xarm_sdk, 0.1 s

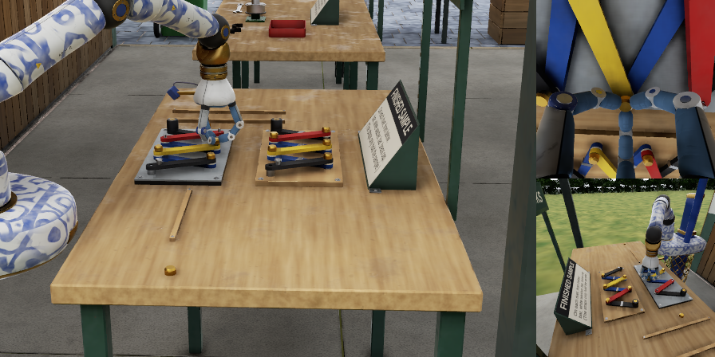R 441 482 896, 0 0 -100, 45 90 0, 13, tips 0 -15 132, 13 7 132, -12 7 132. Base. Camera 637 -1426 1491, -4 94 -34, 100 4 0
arm.set_servo_cartesian([440.9, 482.4, 896.2, 179.9, 0.2, 153.5])
arm.set_gripper_position(78)
arm.move_thumb(0.0, -14.6, 132.1)
arm.move_index(12.6, 7.2, 131.9)
arm.move_middle(-12.3, 7.4, 131.6)
base.move(0.0, 0.0, 0.0)

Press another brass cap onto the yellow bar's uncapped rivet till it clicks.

arm.set_servo_cartesian([440.5, 482.8, 894.3, 179.9, 0.2, 153.5])
arm.set_gripper_position(0)
arm.move_thumb(0.0, 5.3, 115.8)
arm.move_index(-11.8, -8.4, 104.9)
arm.move_middle(13.3, -5.8, 106.5)
base.move(0.2, 0.1, 0.0)
